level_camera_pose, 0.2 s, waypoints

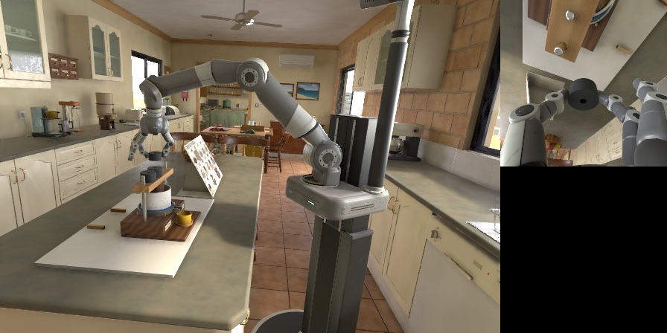R -396 263 1195, -9 96 25, -95 -1 -30, 46, tips 0 -36 175, 30 95 176, 0 33 178, -30 95 176. Base. Camera 1426, 1 24 97, 100 -5 0
R401566549491596525405499470046t500500500i500500500m500500500r500500500 B500500500

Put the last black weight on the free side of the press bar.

R406558538492597525404500471031t500524492m500464486
